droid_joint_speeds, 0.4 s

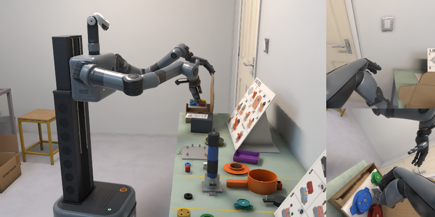R joints 76 31 -59 83 90 -59 -47, 626 104 124, 33 7 -94, -21 98 0, 2, tips 17 40 121, 25 59 124, 6 58 123, -13 42 57. L joints 22 59 3 114 50 -74 70, 635 356 239, 37 -47 -80, -84 -54 -7, 96, tips 17 13 122, 29 -106 123, 6 -107 125, -18 -107 121. Torso joints 539. Base. Camera 867 -1695 582, -23 93 -27, 97 24 0

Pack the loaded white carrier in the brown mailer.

[0.06, -0.24, -0.02, -0.25, -0.01, 0.01, -0.08, 1.00, 0.000, 0.000, 0.000, 0.000, 0.000, 0.000, 0.000, 0.000, 0.000, 0.000, 0.000, 0.000, 0.07, 0.00, -0.04, -0.06, 0.06, -0.01, -0.05, 0.00, 0.000, 0.000, 0.000, 0.000, 0.000, 0.000, 0.000, 0.000, 0.000, 0.000, 0.000, 0.000, 0.000, 0.000, 0.000, 0.000]
